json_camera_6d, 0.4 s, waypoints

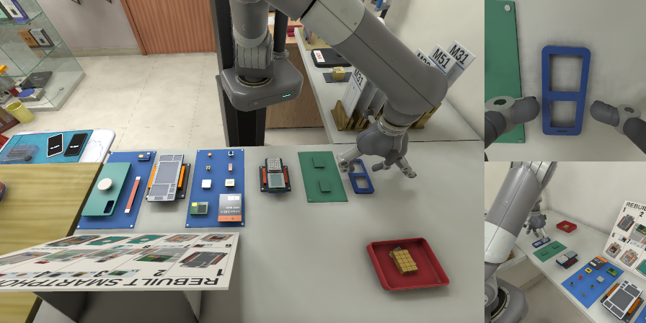R 361 24 650, 7 59 80, 100 -4 -5, 52, tips 0 -39 161, 30 118 163, 0 36 163, -30 123 159. Base. Camera 586, -4 -60 -80
{"arm": {"position": [0.361, 0.024, 0.650], "rotation": [-0.003, -0.806, 0.592, 0.998, -0.044, -0.055], "gripper": 0.052, "thumb": [0.000, -0.039, 0.161], "index": [0.030, 0.118, 0.163], "middle": [0.000, 0.036, 0.163], "ring": [-0.030, 0.123, 0.159]}, "base": [0.000, 0.000, 0.000]}

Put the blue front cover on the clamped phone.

{"arm": {"position": [0.363, 0.039, 0.669], "rotation": [-0.002, -0.801, 0.599, 0.997, -0.046, -0.058], "gripper": 0.052, "thumb": [0.000, -0.039, 0.161], "index": [0.030, 0.123, 0.159], "middle": [0.000, 0.037, 0.162], "ring": [-0.030, 0.126, 0.155]}, "base": [0.000, 0.000, 0.000]}
